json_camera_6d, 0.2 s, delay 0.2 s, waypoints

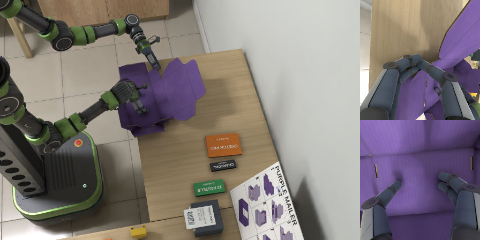R -178 -81 1896, 35 40 85, 25 83 -50, 76, tips 0 -48 146, 12 46 147, -12 46 147. L -111 -252 1965, 48 77 43, 18 39 -90, 0, tips 0 5 142, 12 -5 145, -12 -5 146. Base. Camera 2434, 2 -48 -88
{"right": {"position": [-0.178, -0.081, 1.896], "rotation": [0.902, -0.386, -0.193, 0.249, 0.831, -0.498], "gripper": 0.076, "thumb": [0.000, -0.048, 0.146], "index": [0.012, 0.046, 0.147], "middle": [-0.012, 0.046, 0.147]}, "left": {"position": [-0.111, -0.252, 1.965], "rotation": [0.861, -0.506, -0.052, 0.175, 0.391, -0.904], "gripper": 0.000, "thumb": [0.000, 0.005, 0.142], "index": [0.012, -0.005, 0.145], "middle": [-0.012, -0.005, 0.146]}, "base": [0.000, 0.000, 0.000]}

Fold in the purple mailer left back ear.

{"right": {"position": [-0.179, -0.075, 1.904], "rotation": [0.903, -0.389, -0.184, 0.249, 0.822, -0.513], "gripper": 0.085, "thumb": [0.000, -0.055, 0.146], "index": [0.012, 0.046, 0.146], "middle": [-0.012, 0.048, 0.147]}, "left": {"position": [-0.151, -0.215, 1.928], "rotation": [0.838, -0.532, -0.122, 0.167, 0.464, -0.870], "gripper": 0.000, "thumb": [0.000, -0.023, 0.126], "index": [0.012, 0.016, 0.134], "middle": [-0.012, 0.019, 0.133]}, "base": [0.000, -0.001, 0.000]}
